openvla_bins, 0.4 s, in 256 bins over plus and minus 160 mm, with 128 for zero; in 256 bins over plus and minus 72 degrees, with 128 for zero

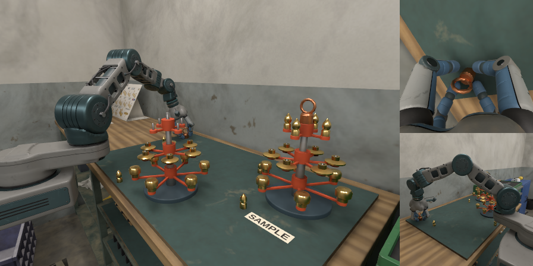R -75 4 1134, 35 88 31, -78 9 62, 40, tips 0 -30 157, 28 0 157, 0 29 157, -30 0 157. Base. Camera 339, -1 -96 -26

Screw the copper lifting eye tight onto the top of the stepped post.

124 109 122 127 125 134 75 128 125 128 131 128 129 128 130 128 126 128 128 128 128 128
